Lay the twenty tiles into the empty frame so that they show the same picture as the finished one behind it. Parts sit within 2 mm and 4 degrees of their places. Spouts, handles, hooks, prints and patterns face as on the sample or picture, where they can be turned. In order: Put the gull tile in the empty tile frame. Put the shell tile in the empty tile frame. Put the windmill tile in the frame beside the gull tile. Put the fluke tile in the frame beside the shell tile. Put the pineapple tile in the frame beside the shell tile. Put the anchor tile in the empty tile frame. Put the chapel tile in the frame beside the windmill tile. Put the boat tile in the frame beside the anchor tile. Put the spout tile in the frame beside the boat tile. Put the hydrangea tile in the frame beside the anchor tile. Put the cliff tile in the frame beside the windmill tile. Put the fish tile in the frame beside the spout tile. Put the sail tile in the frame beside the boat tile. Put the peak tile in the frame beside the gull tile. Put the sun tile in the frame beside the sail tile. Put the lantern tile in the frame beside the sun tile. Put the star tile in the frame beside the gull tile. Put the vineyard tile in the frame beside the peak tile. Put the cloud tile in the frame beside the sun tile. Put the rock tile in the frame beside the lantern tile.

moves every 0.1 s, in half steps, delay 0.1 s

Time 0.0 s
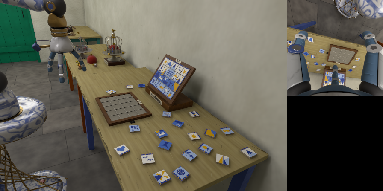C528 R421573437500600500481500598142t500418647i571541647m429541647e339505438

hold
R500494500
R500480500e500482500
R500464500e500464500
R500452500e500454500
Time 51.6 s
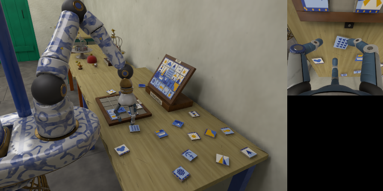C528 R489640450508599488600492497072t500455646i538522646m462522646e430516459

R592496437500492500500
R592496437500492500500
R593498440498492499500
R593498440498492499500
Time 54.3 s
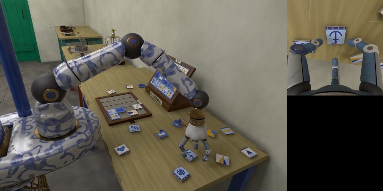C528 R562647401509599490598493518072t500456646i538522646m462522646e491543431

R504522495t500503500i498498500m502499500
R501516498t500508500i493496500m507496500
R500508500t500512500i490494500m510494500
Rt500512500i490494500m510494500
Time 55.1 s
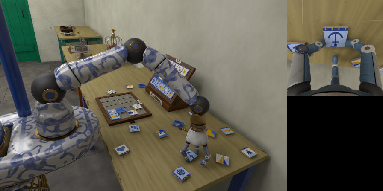C528 R563652400509599490598493519056t500463647i533519647m471517646e493546430

Rt500511498i488492497m509495498
R500500500t500511497i490490497
R493488508498498499500i491489497
R482474519498494499500i492487496
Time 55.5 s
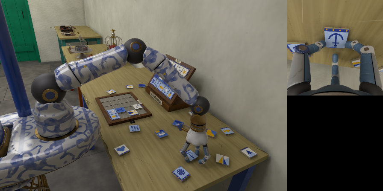C528 R563652400509599490598493518046t500465647i529521646m480512644e493546430

R464466537500488500500
R447468552500482500500
R435474567500478500500e445444541
R427478574500476500500e440448543
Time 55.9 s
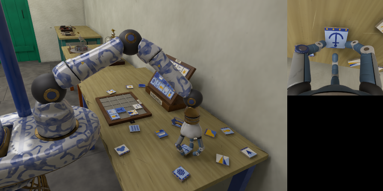C528 R556647407510599490596493527045t500465646i529521646m481511644e487538435

R424482577500474500500i492486497
R422484577500472500500
R421486579499472502500
R423490579497474501500
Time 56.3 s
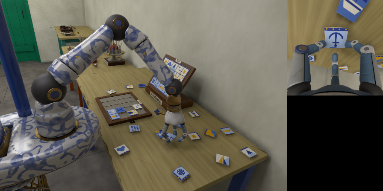C528 R540643423513599492589492544046t500465646i530520647m481511644e473526442

R423492579498474499500
R422492579500474500500
R421492579499474502500e439476523
R423494579499474502500e439482523
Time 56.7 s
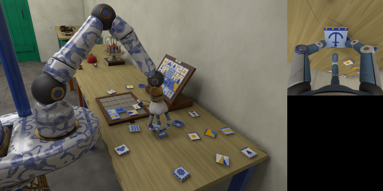C528 R526641438515599493580492559046t500465646i531520647m481511644e460518447

R423496579500472500500e439484519
R424496577500472500500e440486517
R423496579500472500500e441488518
R423498579500474500500e442492516
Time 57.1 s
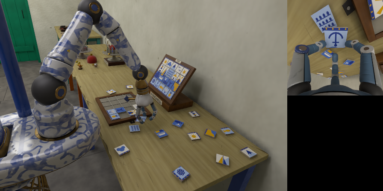C528 R507640457517598496565492576046t500465646i531520647m481511644e446515452

R424498577502474501500e443494514
R422498577502474501500e443496514
R422498579500474500500
R423500579500472500500
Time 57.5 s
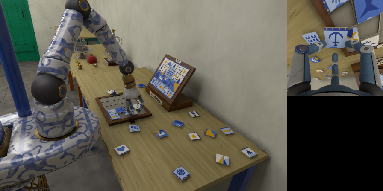C528 R493640471518598499551491586046t500465646i531520647m481511644e434513455

R423502579500472500500
R424502577502474501500i491486496
R423504579502474501500
R424504577500472500500
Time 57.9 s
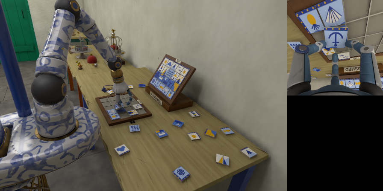C528 R474640490518598503531491595046t500465646i531520647m481511644e422515458

R431506572500474500500
R438506564503478499500
R450508551503482499500e469518513
R461508538502486501500
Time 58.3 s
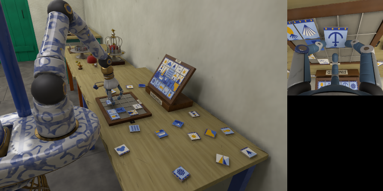C528 R461641504518598506515492599046t500465646i531519647m481511644e414518462

R478508523
R491506512500496500500
R497502503500498500500
hold
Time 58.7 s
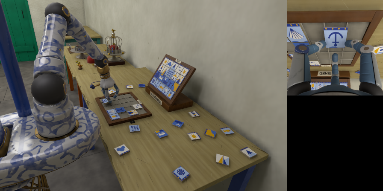C528 R454643511518598508506491599046t500465646i531519647m481511644e410521464

hold
hold
hold
R501506498498498510500
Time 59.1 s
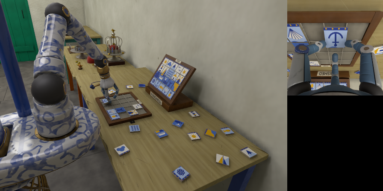C528 R454643512517598508506491599046t500465646i531519647m481511644e410521464

R503514499495498517500
R504516500496498516500
R500514500t500507498i492492497
R497510497t500502499i498496499
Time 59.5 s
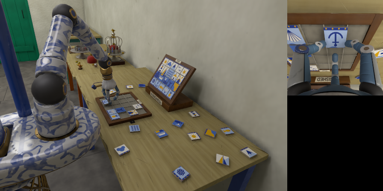C528 R454646511509599506505494600046t500465646i531519647m481511644e417522465

R499508497t500499500i501500500
R500506500t500499500i501500500m499501500
R500502500t500499500i502501500m498501500
Rt500498500i502501500m497502500
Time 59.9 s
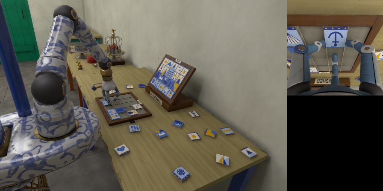C528 R454648511508599506505493600049t500463647i533521647m481511644e418523466

R499496497t500494500i505502500m492504501
R500496500t500493500i506502500m485509502
Rt500495500i504501500m486508502
R500498500m489506502
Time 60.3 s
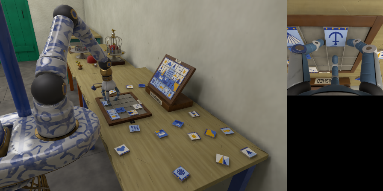C528 R453647511508599506505493600061t500458647i536522647m473515645e418522466

hold
Rm497502501
hold
R499498502
R499486508501498498500
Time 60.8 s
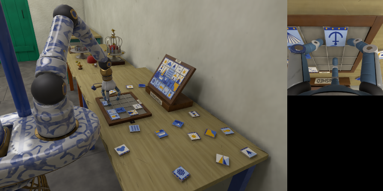C528 R453647511508599506505493600071t500456647i538522647m462522647e417522466

R499472519501496498500
R496466543501492496500
R496470569502488494500
R494478590503484493500
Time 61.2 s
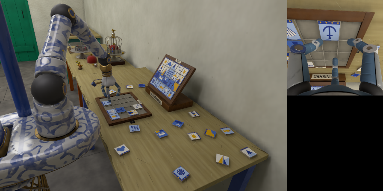C528 R453642518510599507501493600072t500456647i538522647m462522647e416522465

R492486600503482493500e483546532
R492494607506480491500
R492500607506480491500
R493506598507482492500
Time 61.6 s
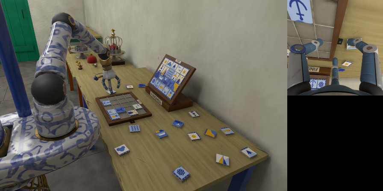C528 R451639539515598511487491599072t500456647i538522647m462522647e412530471

R496510587507484494500
R499514568506488496500
R502516550503490497500
R501512530503494497500
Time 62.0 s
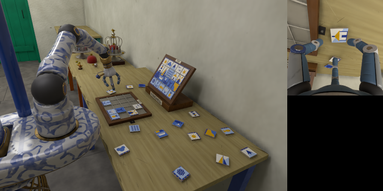C528 R451641556517597515477489597072t500456647i538522647m462522647e414543478

R501508513
R500504504
hold
hold
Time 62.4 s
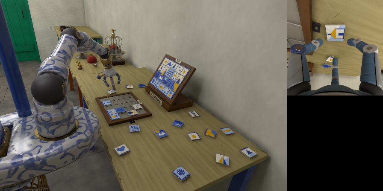C528 R451643559518597516475489596072t500456647i538522647m462522647e415547479

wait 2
R503508503
R508518507
R509526510
R508530507
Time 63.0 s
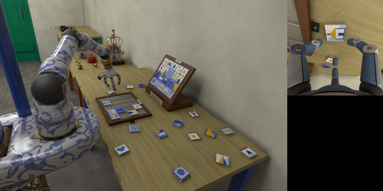C528 R452645560518597516475488596072t500456647i538522647m462522647e416549480

R504526506
R503522503t500503500i497498500m503498500
R502514501t500508500i493495500m507496500
R502508501t500512500i489493500m511494500
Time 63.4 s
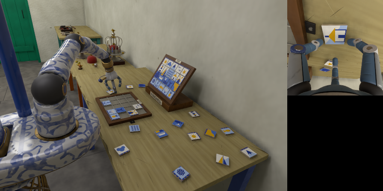C528 R452650561518597516475488596071t500456647i538522647m462522647e418554482

Rt500512500i489494500m510494500
R500504500t500502499i497498499m503498499
Rt500504498i493494497m504497498
Rt500507497i490491496m507496497
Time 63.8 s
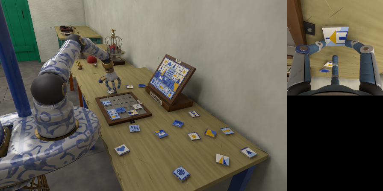C528 R453651561518597517475488596053t500465647i531520647m473516647e418555482

Ri491491497
Rt500510498i490490497m506496498
R501498498
R503486493500496500500i490489497m502499499
